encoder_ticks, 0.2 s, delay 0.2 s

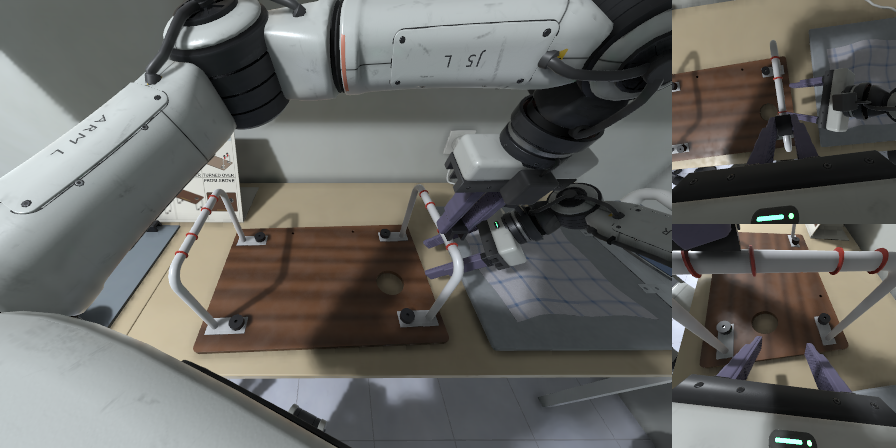R joints 87 34 -102 73 -47 59 -76, 530 -58 72, -10 66 -74, 99 15 0, 80. L joints 110 -2 -90 78 -86 98 104, 469 -54 237, 25 12 -96, 41 -91 0, 27. Torso joints 270. Base. Head 22 45. Camera 146 31 502, 66 27 -70, 38 -93 0
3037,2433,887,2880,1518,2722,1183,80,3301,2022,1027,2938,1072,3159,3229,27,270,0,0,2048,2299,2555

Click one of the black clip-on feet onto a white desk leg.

3037,2433,887,2881,1518,2722,1183,80,3295,2025,1022,2940,1067,3154,3228,0,270,0,0,2048,2298,2555
